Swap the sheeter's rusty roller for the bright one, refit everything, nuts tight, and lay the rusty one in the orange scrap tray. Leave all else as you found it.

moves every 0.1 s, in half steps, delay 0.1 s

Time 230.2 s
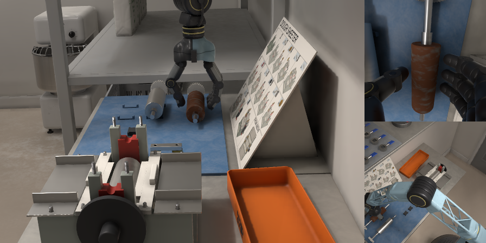C520 R505612601500600500600500496059t500458676i530540678m500540678r470541678e428462568

R491438502t500496500i500505500m500504500r500504500
R479432509
R449446520i500503500
R421468530t500498500e455446508
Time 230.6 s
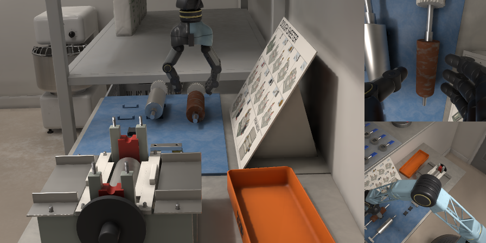C520 R503600602500600500600500496064t500455676i530543678m500543678r470543678e423454567

R411486533e457454514
R418494532e463464517
R430500528e470474517
R444502522e477480513
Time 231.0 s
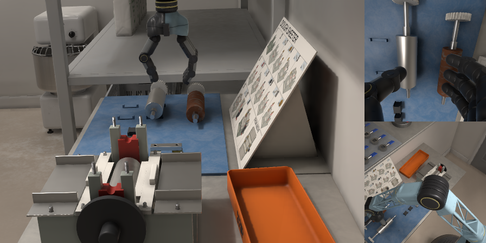C520 R486596608501600500600499496067t500454676i530544678m500544678r470544678e414444570

R460504514
R475508507
R490508503
hold
